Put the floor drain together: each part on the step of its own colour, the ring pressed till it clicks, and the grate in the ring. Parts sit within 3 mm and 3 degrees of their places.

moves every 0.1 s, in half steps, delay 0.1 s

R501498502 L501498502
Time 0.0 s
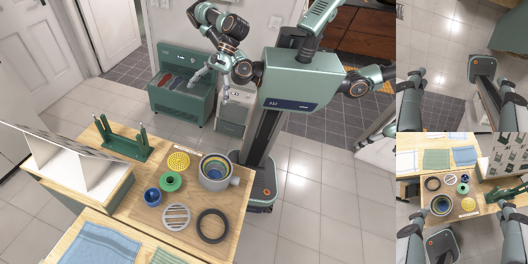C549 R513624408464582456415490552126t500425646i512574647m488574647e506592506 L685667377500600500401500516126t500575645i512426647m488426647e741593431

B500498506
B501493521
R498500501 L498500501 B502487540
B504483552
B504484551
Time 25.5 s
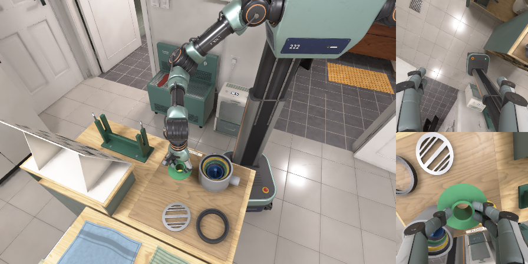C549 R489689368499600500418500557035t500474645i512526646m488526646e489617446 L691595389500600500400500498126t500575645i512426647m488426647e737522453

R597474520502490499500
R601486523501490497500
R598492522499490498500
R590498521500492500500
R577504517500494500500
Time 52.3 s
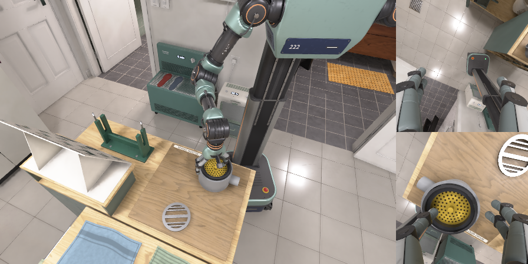C549 R519689368500600500405500469092t500447646i512562646m488550647e510634447 L691595389500600500400500498126t500575645i512426647m488426647e736522453

R458478456498460501500t500505500m500488500
R459480458500460500500t500506500m500488500
R460480460498460501500t500506500m500488500
R463482460498460501500t500506500m500488500
R462484459498460501500t500506500m500488500
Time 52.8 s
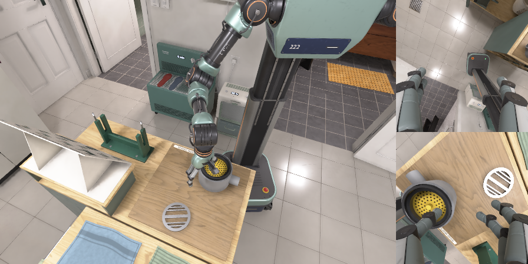C549 R508683356500600499422499437075t500455646i512562646m488533647e505630436 L691595389500600500400500498126t500575645i512426647m488426647e737522453

R462484459498460501500t500506500m500487500
R463486460498460501500t500509500m500488500
R463490460498460501500t500511500m500494500
R462494459498460501500t500512500m500496500
R460498457498462501500t500512500
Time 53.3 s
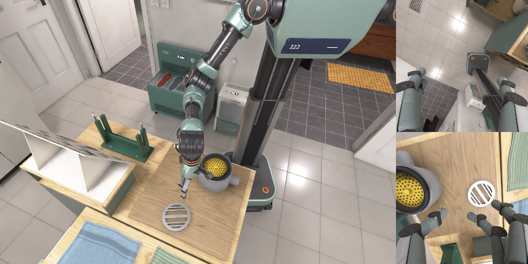C549 R498680345500600498450498413056t500466646i512562646m488516647e504627425 L691595389500600500400500498126t500575645i512426647m488426647e737522453

R460502457498462501500t500513500
R460512457498460501500
R462524459498460501500t500514495i500484502m500488496
R466538465498462501500t500503499i500496500m500500499
R476546475498466501500t500502501i500490500
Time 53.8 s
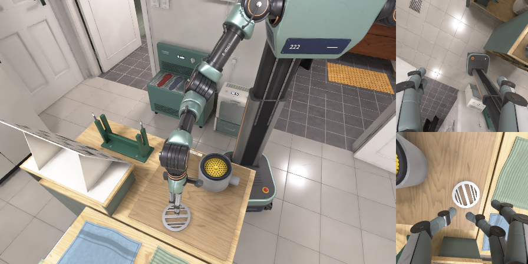C549 R487683333500600497484497401035t500483645i512559647m488512646e507622412 L691595389500600500400500498126t500575645i512426647m488426647e737522453

R486546487498472501500i500491499
R495534496498482501500t500500501i500490499
R498518501498490501500i500489500m500501501
R499504503i500488500
Ri500488500
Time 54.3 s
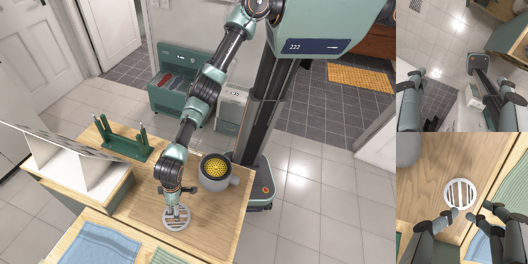C549 R484693329501600497505497400027t500485645i512544646m488514646e510620405 L691595389500600500400500498126t500575645i512426647m488426647e737522453

Ri500488500
Ri500488500
Ri500488500
Ri500488500
R501502502i500488500 L501502504
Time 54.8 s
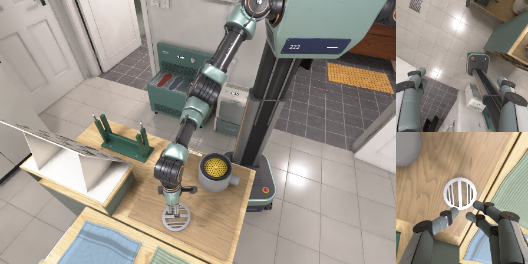C549 R484693329501600496505496400018t500485645i512526647m488515647e510620405 L691595389500600500400500498126t500575645i512426647m488426647e737522453

R499514503t500512495i500492497m500490496e502514496 L501514504e499514498
R499528503t500499500i500497500m500499500e501532497 L502532503e499530498
R499544503t500498501i500498500m500501500e502544496 L502546503e501546497
R500552500e505542494 L501552502e508558494
R501552502e505542494 L499552503e507556495
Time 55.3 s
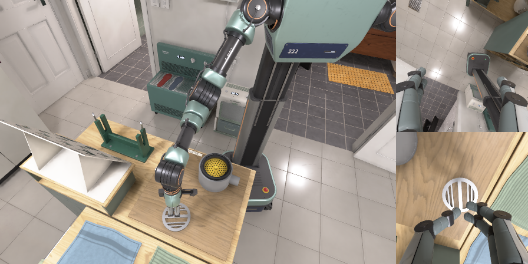C549 R484699329501600496505496400009t500487644i512516646m488511646e510625405 L691601389500600500400500498126t500575645i512426647m488426647e737528452

R501540502e502542499 L501542504e499542498
R499538503t500499500e502542499 L501540504e497538499
R498540504e501542497 L501540504e497538499
R499538503e501542497 L501538504e496536501
R501526502e498542501 L502526503e487522506
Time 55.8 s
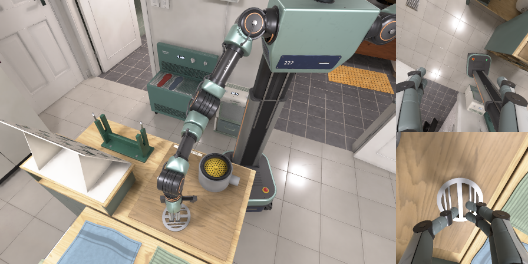C549 R484712329501600496505496400012t500485645i512515646m488514646e511637404 L691614389500600500400500498126t500575645i512426647m488426647e738541452

R501512502e498526501 L501512502e489508505
hold
hold
hold
hold
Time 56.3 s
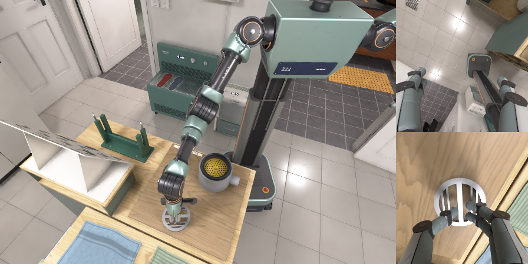C549 R484715329500600496505496400012t500485645i512515646m488514646e510642405 L691618389500600500400500498126t500575645i512426647m488426647e737545453

R501516504
R502532506500502500500
R502536506
R502526503
R502514503
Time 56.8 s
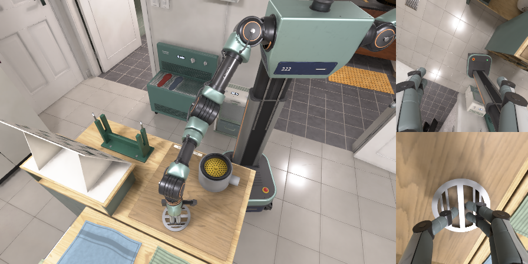C549 R484721330501600497504497400012t500485645i512515646m488514646e512642404 L691618389500600500400500498126t500575645i512426647m488426647e737544453

hold
Rt500504500i500496500m500496500
R501502502500500500500
Rm500499500
Rt500505500i500501500m500501500
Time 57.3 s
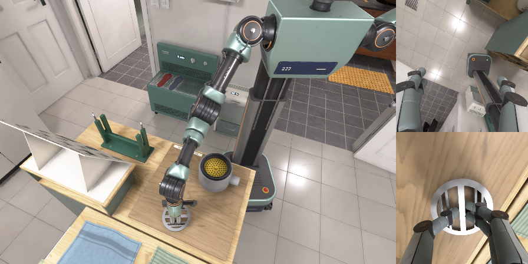C549 R484722330500600497505497400009t500486646i512513647m488513647e512642403 L691618389500600500400500498126t500575645i512426647m488426647e736544453

Rt500506497i500495498m500494498
Rt500519490i500485493m500483493
R500504500t500529482i500475488m500474487
Rt500531480i500474486m500473485
Rt500529482i500476488m500475487
Rt500524485i500481491m500480490
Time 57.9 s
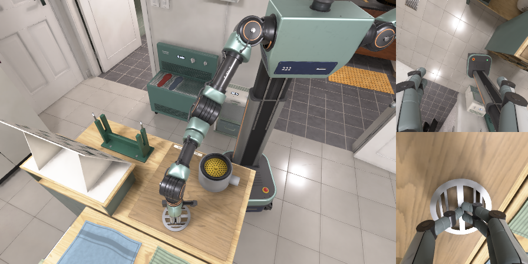C549 R484722329500600496505496400000t500493642i512507644m488507644e512642403 L691618389500600500400500498126t500575645i512426647m488426647e736544453

Rt500525484i500481490m500480489
Rt500525483i500480489m500479489
hold
R501498504
R501480504
R501452504
R502420506
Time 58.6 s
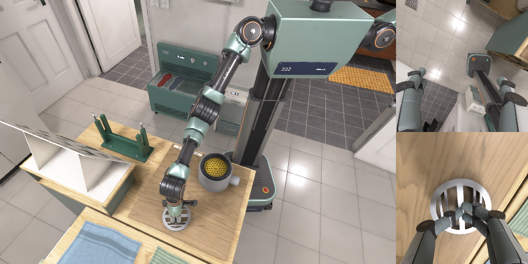C549 R484720330500600497504497400000t500493643i512507644m488506645e512643404 L691618389500600500400500498126t500575645i512426647m488426647e736544453

R511404516500504500500
R526398531500512500500
R540410548500516500500
R552426561500518500500
R561444570500520500500
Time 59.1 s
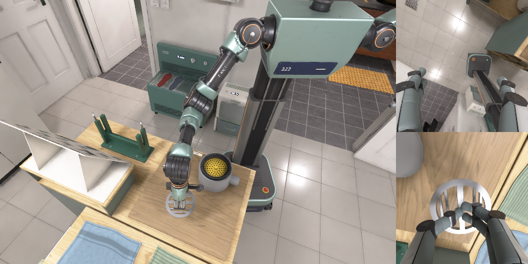C549 R490697337499600496496496400000t500493643i512507644m488506645e504645416 L691618389500600500400500498126t500575645i512426647m488426647e737544453

R568458577502522499500
R570470580501524497500
R573480581501524497500
R573488581500522500500
R571494582500522500500
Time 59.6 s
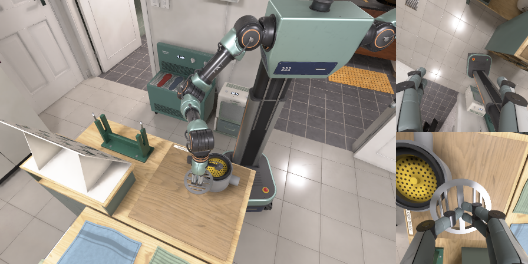C549 R508689356499600496477496403000t500493643i512507644m488506645e497646434 L691618389500600500400500498126t500575645i512426647m488426647e736544453

R569500579502520499500
R562506572502516499500
R549508556501512497500
R536508541501510497500
R523506526500506500500
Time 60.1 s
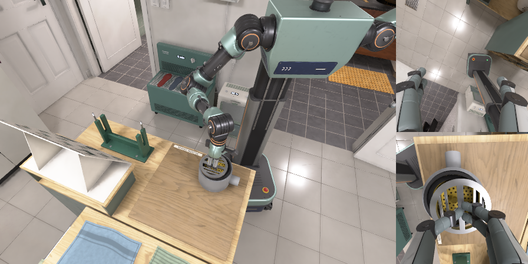C549 R524690374499600497463496407000t500493643i512507644m488506645e500650448 L691618389500600500400500498126t500575645i512426647m488426647e736544453

hold
R502498503
hold
hold
R501506502500498500500
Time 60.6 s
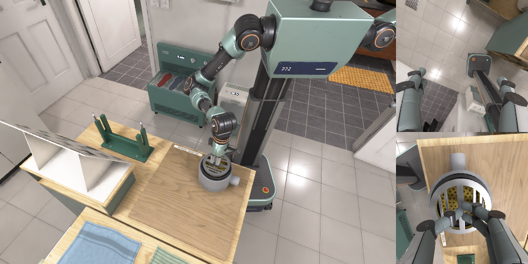C549 R526691376498600497461496408000t500493643i512507644m488506645e502651451 L691618389500600500400500498126t500575645i512426647m488426647e736544453

R501516502498498501500
R499518503
R499514503
R501508502
R501506502
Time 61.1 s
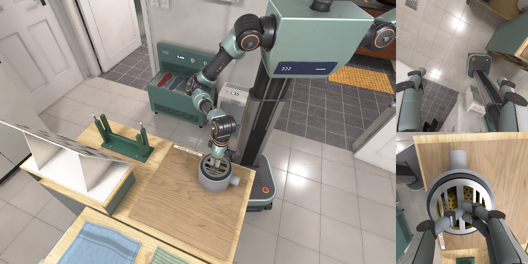C549 R526696376498600496462496408000t500493643i512507644m488506645e505653453 L691618389500600500400500498126t500575645i512426647m488426647e736544453

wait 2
R498502501
Rt500519489i500486493m500486492
Rt500504498i500498499m500498498
R499502503500500500500t500493503i500507502m500507502
Rt500491503i500508502m500508502
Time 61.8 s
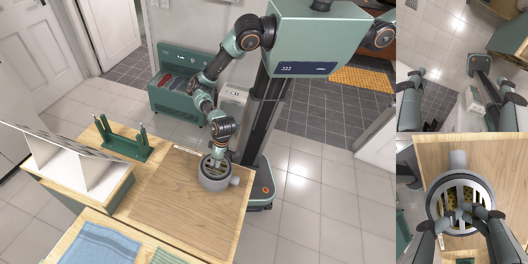C549 R526696376498600496462495408000t500493643i512507644m488506645e506654453 L691618389500600500400500498126t500575645i512426647m488426647e736544453

Rt500489504i500509503m500509503
R499498503t500489504m500504501
R499482503497500502500t500490503i500501500
R497460499491500504500t500493501i500503500m500504500
R493452490480500506500t500490500i500511500m500512500
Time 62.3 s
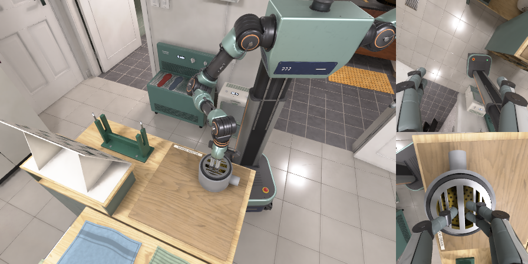C549 R526695375497600495462494408016t500482646i512515647m488514647e506654453 L691618389500600500400500498126t500575645i512426647m488426647e736544453

R492452481470500509500t500484499i500520500m500520500
R493460476464500511500t500478499i500525500m500525500
R491466472464500511500t500478499i500524499m500524499
R489472471464500511500
R489474471462498512500
